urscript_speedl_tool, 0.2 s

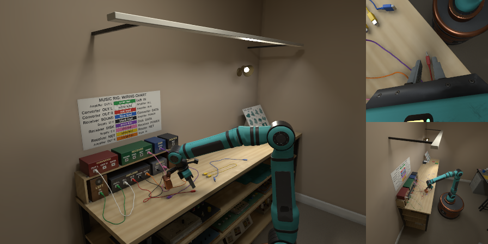R 45 685 1238, 40 91 12, 30 0 -96, 27. Camera 733, 0 24 97, 100 1 0

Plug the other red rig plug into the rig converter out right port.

speedl(in_tool([-0.005, 0.001, 0.009, 0.00, 0.00, 0.00]), a=5)
rq_move(193)
